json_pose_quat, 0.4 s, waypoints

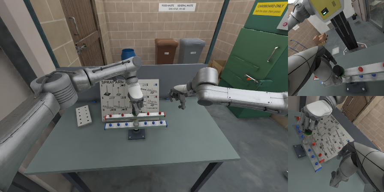R 626 -211 243, 1 1 -100, 88 47 1, 29, tips 15 19 122, 17 81 123, 7 47 80, -11 43 71. L 634 15 212, 0 1 -100, 93 37 0, 29, tips 13 -19 134, 16 -82 135, 7 -47 79, -11 -44 70. Base. Head -4 37. Camera 144 -7 673, 80 -5 -60, -6 -100 0
{"right": {"position": [0.626, -0.211, 0.243], "rotation": [0.000, 0.514, 0.858, 0.005], "gripper": 0.029, "thumb": [0.015, 0.019, 0.122], "index": [0.017, 0.081, 0.123], "middle": [0.007, 0.047, 0.080], "ring": [-0.011, 0.043, 0.071]}, "left": {"position": [0.634, 0.015, 0.212], "rotation": [0.001, -0.563, -0.826, -0.003], "gripper": 0.029, "thumb": [0.013, -0.019, 0.134], "index": [0.016, -0.082, 0.135], "middle": [0.007, -0.047, 0.079], "ring": [-0.011, -0.044, 0.070]}, "base": [0.000, 0.000, 0.000], "head": [-0.061, 0.639]}

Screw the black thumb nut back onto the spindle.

{"right": {"position": [0.627, -0.210, 0.243], "rotation": [0.001, 0.514, 0.858, 0.004], "middle": [0.007, 0.047, 0.079]}, "left": {"position": [0.634, 0.015, 0.211], "rotation": [0.002, -0.268, -0.963, -0.003], "middle": [0.006, -0.047, 0.079], "ring": [-0.011, -0.043, 0.071]}, "base": [0.000, 0.000, 0.001]}
